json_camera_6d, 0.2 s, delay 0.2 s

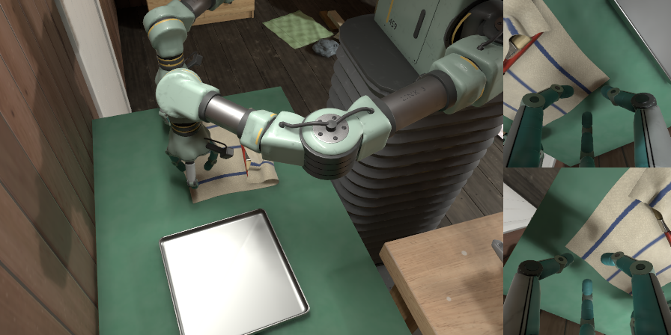R -181 -136 1027, 2 69 73, 46 64 -61, 48, tips 0 -32 147, 28 16 146, -27 16 147. L -129 9 902, -1 61 79, 6 79 -61, 48, tips 0 32 147, 28 -16 147, -28 -16 147. Base. Camera 753, 0 -65 -76
{"right": {"position": [-0.181, -0.136, 1.027], "rotation": [0.888, -0.345, 0.304, 0.460, 0.641, -0.615], "gripper": 0.048, "thumb": [0.000, -0.032, 0.147], "index": [0.028, 0.016, 0.146], "middle": [-0.027, 0.016, 0.147]}, "left": {"position": [-0.129, 0.009, 0.902], "rotation": [0.998, -0.043, 0.042, 0.060, 0.793, -0.606], "gripper": 0.048, "thumb": [0.000, 0.032, 0.147], "index": [0.028, -0.016, 0.147], "middle": [-0.028, -0.016, 0.147]}, "base": [0.000, 0.000, 0.000]}

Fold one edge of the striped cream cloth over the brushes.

{"right": {"position": [-0.181, -0.116, 1.050], "rotation": [0.904, -0.322, 0.281, 0.427, 0.653, -0.625], "gripper": 0.048, "thumb": [0.000, -0.032, 0.147], "index": [0.028, 0.016, 0.146], "middle": [-0.027, 0.016, 0.147]}, "left": {"position": [-0.129, 0.029, 0.925], "rotation": [0.997, -0.057, 0.053, 0.077, 0.793, -0.605], "gripper": 0.048, "thumb": [0.000, 0.032, 0.146], "index": [0.028, -0.016, 0.146], "middle": [-0.028, -0.016, 0.146]}, "base": [0.000, 0.000, 0.000]}
